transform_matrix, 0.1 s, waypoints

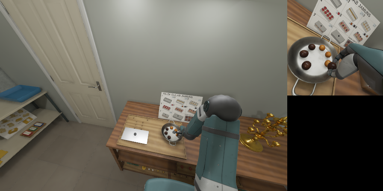R 519 -19 99, -1 11 -99, 97 -22 -4, 14, tips 15 27 124, 15 69 125, 6 43 70. Base. Camera 23 192 890, 76 16 -62, 21 -98 0
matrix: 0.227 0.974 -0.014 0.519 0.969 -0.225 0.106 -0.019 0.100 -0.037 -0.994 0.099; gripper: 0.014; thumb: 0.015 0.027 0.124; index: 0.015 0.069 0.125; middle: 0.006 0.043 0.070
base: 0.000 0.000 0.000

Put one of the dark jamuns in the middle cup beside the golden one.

matrix: 0.455 0.890 0.021 0.529 0.885 -0.455 0.100 -0.141 0.099 -0.027 -0.995 0.108; gripper: 0.000; thumb: 0.015 0.030 0.124; index: 0.016 0.065 0.125
